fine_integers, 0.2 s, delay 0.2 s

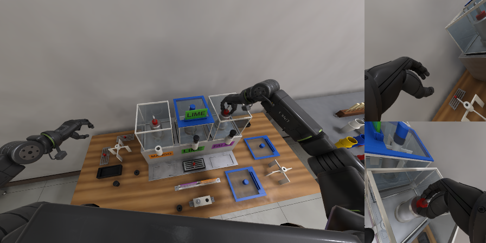R 569 -182 312, -2 1 -100, 71 70 -1, 23, tips 13 21 105, 19 56 105, 5 57 105, -9 36 47, -18 35 43. L 402 448 307, 41 -7 -91, -89 16 -42, 27, tips 12 -19 104, 20 -59 105, 5 -59 105, -8 -34 55, -18 -33 50. Base. Head 5 52. Camera 128 7 769, 62 5 -79, 8 -100 0
56948,-18199,31236,-12045,-28792,-6,2265,1275,2143,10468,1934,5640,10544,518,5695,10539,-889,3566,4686,-1845,3485,4290,40188,44833,30720,-18167,21607,-4758,2748,1205,-1913,10421,1968,-5934,10536,505,-5909,10486,-839,-3408,5548,-1812,-3312,4961,0,0,0,790,9037

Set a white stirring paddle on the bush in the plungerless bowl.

56893,-18938,37481,-12249,-28762,-191,2803,1338,1951,10467,1942,5941,10546,516,5932,10541,-838,3365,5097,-1845,3385,4590,40160,44851,30717,-18168,21607,-4765,2747,1202,-1919,10423,1975,-5913,10533,503,-5913,10483,-841,-3412,5512,-1792,-3313,4962,-2,1,3,790,9037
